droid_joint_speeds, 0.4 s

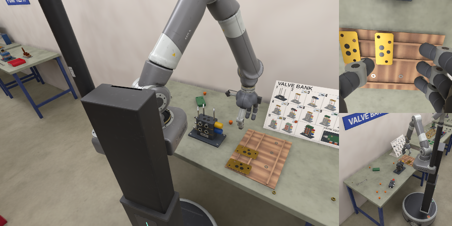R joints 37 32 -6 122 1 29 -46, 395 -303 191, 2 -1 -100, 98 -20 2, 66, tips 0 -45 175, 30 44 178, 0 44 178, -30 44 178. Torso joints 937. Base. Camera -457 -360 860, 71 40 -59, 41 -90 -12

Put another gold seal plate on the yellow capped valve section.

[0.35, 0.58, 0.16, -0.10, 0.17, -0.56, -0.12, 0.56, 0.000, 0.000, 0.000, 0.000, 0.000, 0.000, 0.000, 0.000, 0.000, 0.000, 0.000, 0.000, 0.000, 0.000, 0.000, 0.000]
